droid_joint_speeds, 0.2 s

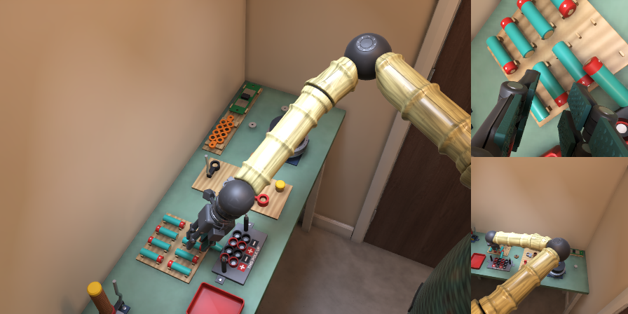R joints 96 30 65 112 60 53 145, 726 41 103, 39 24 -89, -67 -59 -45, 31. Torso joints 730. Base. Camera 274 501 1195, 37 -53 -76, -82 -57 0

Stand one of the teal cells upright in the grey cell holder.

[0.14, -0.31, -0.20, -0.13, -0.26, 0.12, -0.50, 0.72, 0.000, 0.000, 0.000, 0.00]
